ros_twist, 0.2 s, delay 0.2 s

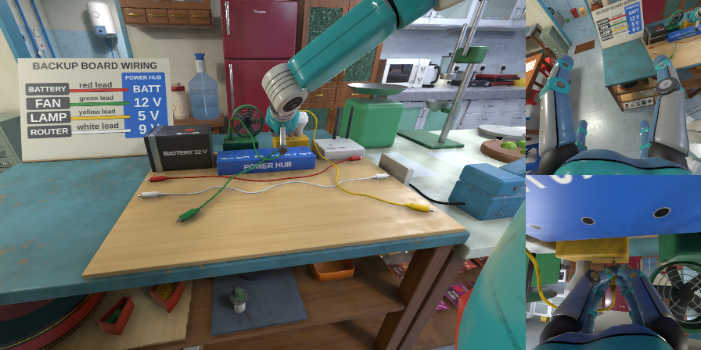R 549 -531 83, 53 -59 -61, 82 18 54, 5, tips 0 -5 125, 8 0 125, 0 14 123, -14 0 122. L 340 368 429, 72 -48 -50, -29 -86 42, 126, tips 0 73 123, 73 0 123, 0 -73 123, -73 0 123. Base. Head -44 28. Camera 141 -63 266, 64 -61 -47, -69 -72 0

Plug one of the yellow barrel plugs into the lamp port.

right_twist: {linear: {x: 0.000, y: -0.005, z: -0.017}, angular: {x: 0.00, y: 0.00, z: 0.00}}
right_gripper: {position: 0.000}
right_thumb: {thumb_x: 0.000, thumb_y: 0.000, thumb_z: 0.000}
right_index: {index_x: 0.000, index_y: 0.000, index_z: 0.000}
right_middle: {middle_x: 0.000, middle_y: 0.000, middle_z: 0.000}
right_ring: {ring_x: 0.000, ring_y: 0.000, ring_z: 0.000}
left_twist: {linear: {x: 0.000, y: 0.000, z: 0.000}, angular: {x: 0.00, y: 0.00, z: 0.00}}
left_gripper: {position: 0.126}
left_thumb: {thumb_x: 0.000, thumb_y: 0.000, thumb_z: 0.000}
left_index: {index_x: 0.000, index_y: 0.000, index_z: 0.000}
left_middle: {middle_x: 0.000, middle_y: 0.000, middle_z: 0.000}
left_ring: {ring_x: 0.000, ring_y: 0.000, ring_z: 0.000}
cmd_vel: {linear: {x: 0.000, y: 0.000}, angular: {z: 0.00}}
head: {pan: 0.00, tilt: 0.00}
